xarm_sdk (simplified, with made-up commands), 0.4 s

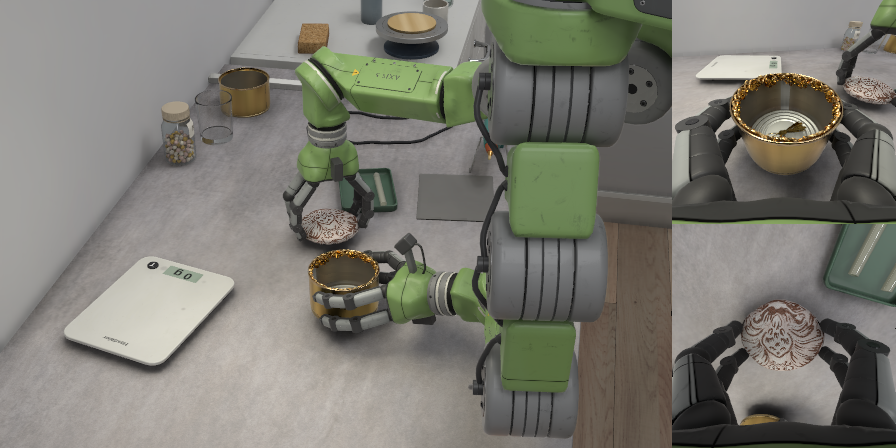R 614 -134 793, 0 0 -100, -54 -84 0, 86, tips 19 -53 147, 18 48 147, -18 51 146, -18 -53 146. L 463 22 815, 95 17 -27, 17 -98 -1, 93, tips 18 57 147, 18 -52 147, -18 -53 147, -18 57 147. Camera -293 977 1711, 53 -65 -54, -79 -62 -2
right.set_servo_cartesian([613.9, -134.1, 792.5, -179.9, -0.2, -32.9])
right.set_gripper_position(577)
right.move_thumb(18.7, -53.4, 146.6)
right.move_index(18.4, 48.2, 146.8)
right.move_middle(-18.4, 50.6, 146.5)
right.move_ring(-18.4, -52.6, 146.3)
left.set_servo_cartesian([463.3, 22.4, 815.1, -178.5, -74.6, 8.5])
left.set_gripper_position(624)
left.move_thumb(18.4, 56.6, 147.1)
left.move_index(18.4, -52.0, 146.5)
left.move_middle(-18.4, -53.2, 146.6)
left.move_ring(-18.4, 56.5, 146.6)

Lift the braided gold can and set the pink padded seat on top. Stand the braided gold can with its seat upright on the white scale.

right.set_servo_cartesian([612.6, -129.6, 883.5, -180.2, -0.3, -19.9])
right.set_gripper_position(441)
right.move_thumb(18.7, -46.2, 146.7)
right.move_index(18.4, 33.8, 145.9)
right.move_middle(-18.4, 36.0, 145.5)
right.move_ring(-18.4, -35.1, 145.5)
left.set_servo_cartesian([521.4, 27.6, 848.8, -179.8, -74.9, 11.7])
left.set_gripper_position(522)
left.move_thumb(18.4, 46.9, 148.1)
left.move_index(18.4, -33.9, 146.5)
left.move_middle(-18.4, -34.0, 146.7)
left.move_ring(-18.4, 34.2, 147.0)
